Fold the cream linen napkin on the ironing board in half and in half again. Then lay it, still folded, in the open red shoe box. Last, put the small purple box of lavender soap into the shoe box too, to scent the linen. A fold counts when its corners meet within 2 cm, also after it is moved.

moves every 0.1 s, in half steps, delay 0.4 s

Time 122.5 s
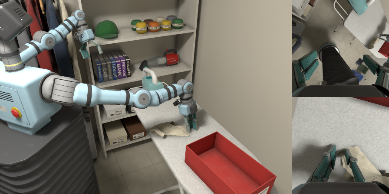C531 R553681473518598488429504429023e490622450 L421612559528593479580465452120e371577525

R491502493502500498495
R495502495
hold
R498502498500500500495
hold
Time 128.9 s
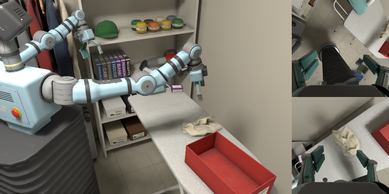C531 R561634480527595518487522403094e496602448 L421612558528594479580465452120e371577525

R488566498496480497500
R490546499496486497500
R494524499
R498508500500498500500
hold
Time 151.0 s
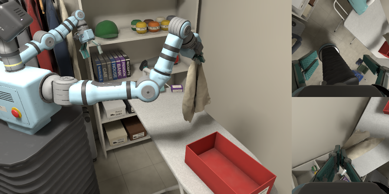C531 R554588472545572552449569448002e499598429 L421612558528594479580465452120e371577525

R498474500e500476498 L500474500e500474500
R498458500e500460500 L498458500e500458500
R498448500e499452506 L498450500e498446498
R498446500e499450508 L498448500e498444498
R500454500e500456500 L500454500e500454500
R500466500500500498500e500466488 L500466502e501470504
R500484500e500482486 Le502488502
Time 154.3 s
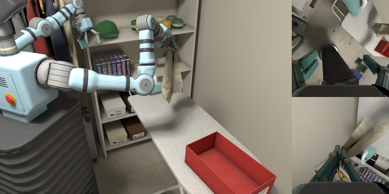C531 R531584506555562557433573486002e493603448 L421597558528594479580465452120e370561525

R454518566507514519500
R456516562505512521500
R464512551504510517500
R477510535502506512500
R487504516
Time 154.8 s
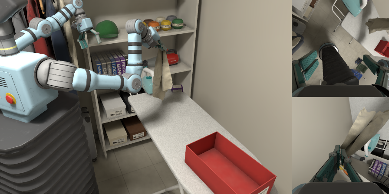C531 R517591526555560558424564507002e478611468 L421597558528594479580465452120e370562525

R497500504500500502500
hold
hold
hold
hold
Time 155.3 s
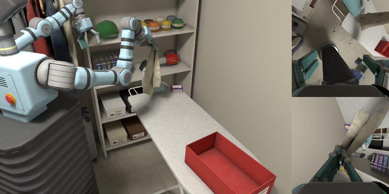C531 R509594538551566555416553514002e468609479 L421597559528594479580465452120e370561525

hold
hold
hold
hold
hold
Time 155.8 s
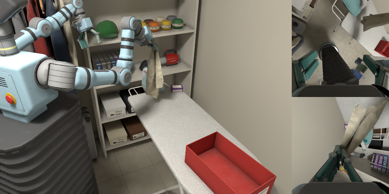C531 R510594538551566555416553514002e468608479 L421597558528594479580465452120e370561525

hold
hold
hold
hold
hold
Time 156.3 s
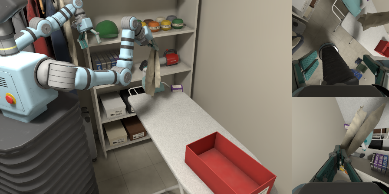C531 R510594538551566555416553514002e468608479 L421597558528594479580465452120e370561525

hold
R497500495503498507500
R493502491506496513500
R486504486509492522500 Le500508500
R483506481510488528500
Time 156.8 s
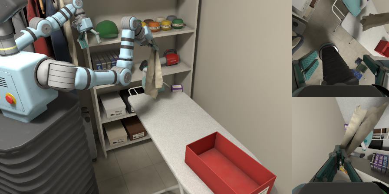C531 R510594538551566555416553514002e468608479 L421597559528594479580465452120e370561525

R479508477507486533500 L500500498
R476508474507484537500
R476510472504484539500
R476510470500484538500
R483512467497486536500
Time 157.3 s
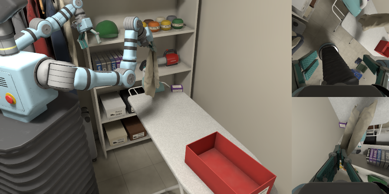C531 R507595535539569561409540512002e474608474 L421597559528593479580465452120e370562525

R490514460495486536500
R497518451493484535500
R507522440489486531500
R514526433491488523500
R516528432489490517500
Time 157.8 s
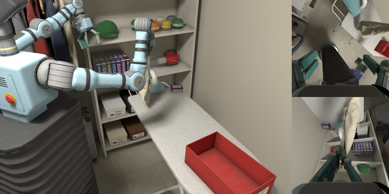C531 R501597529510574566401512502002e485606462 L421597558528593479580465452120e371562525

R516528432491494509500
R516530434489496504500
R516534432486494500500
R519538428482494497500
R521542428479496493500
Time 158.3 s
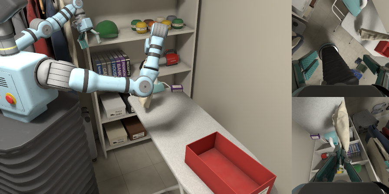C531 R503604512481578560402484490002e493604445 L421597558528593479580465452120e371563525

R521544428477498493500
R521544430475496494500
R522546433474496496500
R522552435472496496500
R522554436472496498500
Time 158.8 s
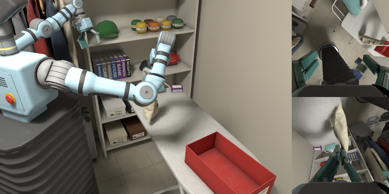C531 R508612496480584550402483488002e496602426 L421597558528593479580465452120e371563525

R521556440476496500500
R520558444479498503500
R520560446481498503500
R520562448481498505500
R517564452483498504500
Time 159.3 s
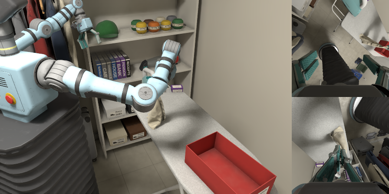C531 R514627476482594528402485488002e496599415 L421597558528593479580465452120e371563525

R515568456485498504500
R514566464490500502500
R513566470493502503500
R510566475496504499500
R507568479496506497500
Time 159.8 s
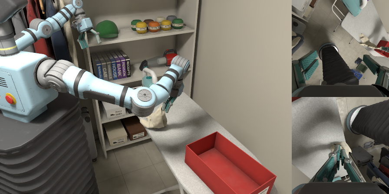C531 R519642464477596513403478489002e495601411 L421597558528593479580465452120e371563525

R507570481498506498500
R506566485498506500500
R506558487
R503546490498502498500
R503526494
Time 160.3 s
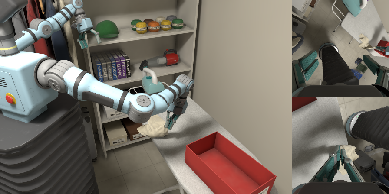C531 R523662454474596506403475493002e493607410 L421597558528593479580465452120e371563525

hold
hold
hold
hold
hold
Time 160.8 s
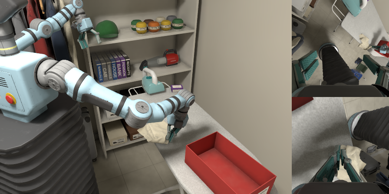C531 R524676450474597506403475496002e490614411 L421597558528594479580465452120e371563525

R504494501500494498500
R510488499501486496500
R517482496503476496500
R521478495503470494500
R525476496503466492500
R527476496505464491500
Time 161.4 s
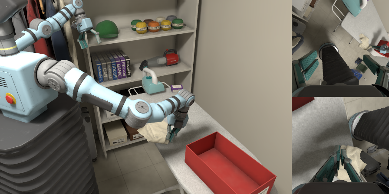C531 R524676450475597506403475495002e491613411 L421597558528594479580465452120e371563525

R527480496507464491500
R527484498507464491500
R524488500507464493500
R522492499507464493500
R520494501507464493500
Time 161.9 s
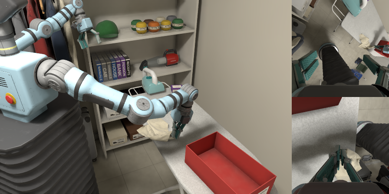C531 R530670449480598503407482467002e492611414 L421597558528594479580465452120e371563525

R520494501505464493500
R520494503505464495500
R522496503505464495500
R522496503505464493500
R522496503505464493500
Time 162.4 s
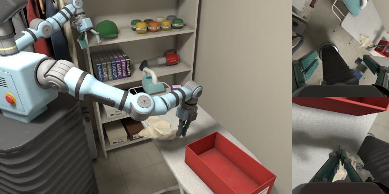C531 R536667449485599504421490440002e493609417 L421597558528594479580465452120e371563525

R522496501505464493500
R520496501503464492500
R520496503503464492500
R520496503503466494500
R518496503503472494500
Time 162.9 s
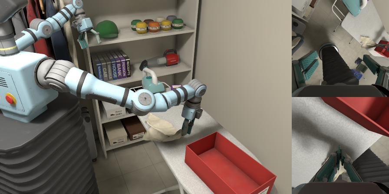C531 R543666450488599505448498414002e494608423 L421597558528594479580465452120e371563525

R514498502501478494500
R508498501501486496500
R504498501500492498500
R502498500500496500500
R502500500500498500500
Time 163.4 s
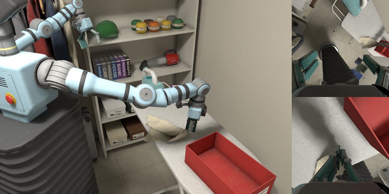C531 R548665450492600506478504403002e495605429 L421597558528594479580465452120e371563525

hold
hold
R498498500
R500500500
R507502507503496494500
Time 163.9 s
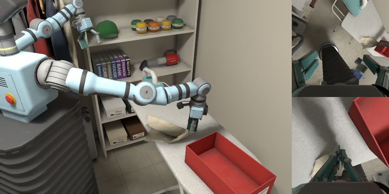C531 R549664450493600505485504401002e496604431 L421597558528594479580465452120e371563525

R515506518504490486500
R526512528505484479500
R535516538506480475500
R539516540506478471500
R540516540507478469500
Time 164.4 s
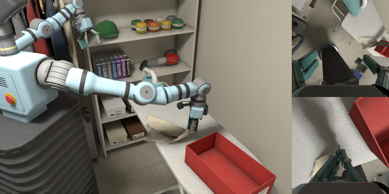C531 R550665451495600506487505401002e495604431 L421597558528594479580465452120e371563525

R540520540505478468500
R539520538505482466500
R539520538505482464500
R537520534503484466500
R534520531503486466500
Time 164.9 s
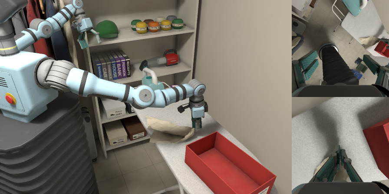C531 R559669460515598511506510401002e494609432 L421597558528594479580465452120e371563525

R530518529501488468500
R521512521502490476500
R514506512500494486528
R507504505501496492500
hold
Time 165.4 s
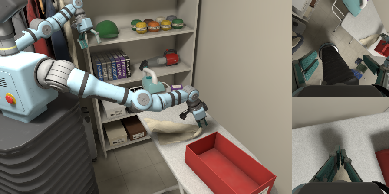C531 R568675470541589518524508403002e491615434 L421597558528594479580465452120e371563525

hold
R500494500500500500503
R500476500497500504500
R498454502497500510511
R489436508493500517500
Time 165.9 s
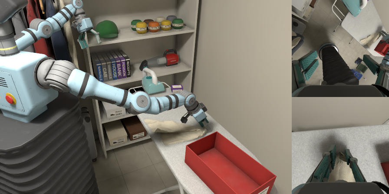C531 R572677473550584521531506405027e489617435 L421597558528594479580465452120e371563525

R473426516491500521522
R447444531491498521500
R425472541491496521528
R412488548489496521500
R408492549491496521527
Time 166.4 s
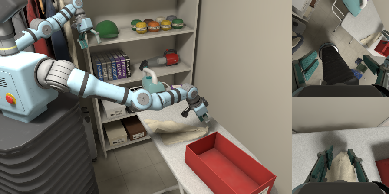C531 R571668474545587519530505405045e491613436 L421597558528594479580465452120e371563525

R408494549493496517500
R412494548494496511525
R412496546
R421496541499496504515
R437496531
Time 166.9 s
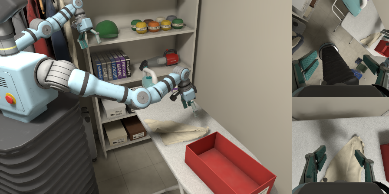C531 R552660484529595512532502405088e489615440 L421597558528594479580465452120e371563525

R456498522
R478500511
hold
hold
hold
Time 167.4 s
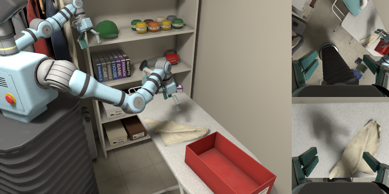C531 R532658495525596510535501406120e483623444 L421597558528594479580465452120e371563525

R500498500488458496493
R498498502479416491487
R498500502475398490500
R500500500475400490488
R500500500475400488500
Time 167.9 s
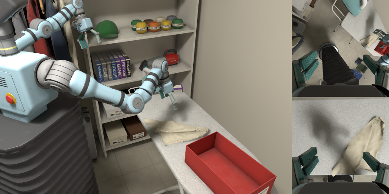C531 R528658497524597510535501406120e482624445 L421597558528594479580465452120e371563525

R500498500475398488493
R500498500475400490500
R500500500475400490493
R500500500475400488500
R500500500475398488493
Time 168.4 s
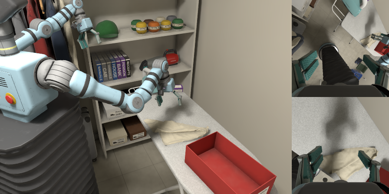C531 R528658497524597510593480470100e482624445 L421597558528594479580465452120e371563525

R500500500475398488500
R498500500477406491500
R497504495482434495500
R495510493489466504494
R492516489493476509500
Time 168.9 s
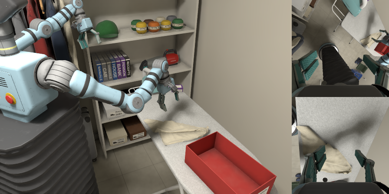C531 R528658497524597510574475562080e482624445 L421597558528594479580465452120e371563525

R490522484492474513495
R489526482490470513500
R487526482490468515496
R487526482490468513500
R487528482490466511496
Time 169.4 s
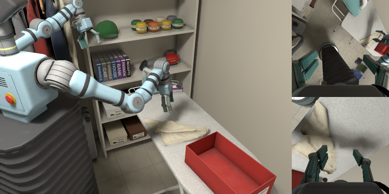C531 R527660496519598509530486594074e483624445 L421597558528594479580465452120e371563525

R486526484493468509500
R488522484493472509500
R492516489495480507500
R495510493497488504500
hold
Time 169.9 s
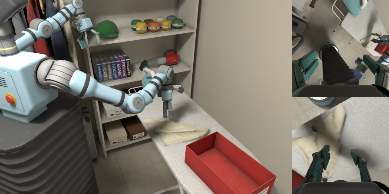C531 R524667491505600503502497600060e483624444 L421597558528594479580465452120e371563525

hold
R500498500500500500500
hold
hold
R498500500
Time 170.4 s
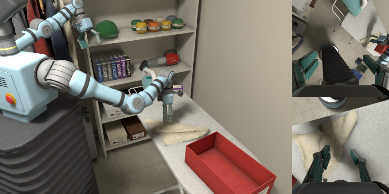C531 R522671488500600500486500599060e483624444 L421597558528594479580465452120e371563525

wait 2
R500500500
R500500500500500500495
R506502501498504498500
R514504500497512495486
R524506502497518491500
R532508503498524488489
R536510503496528487500
R538510504496530489491
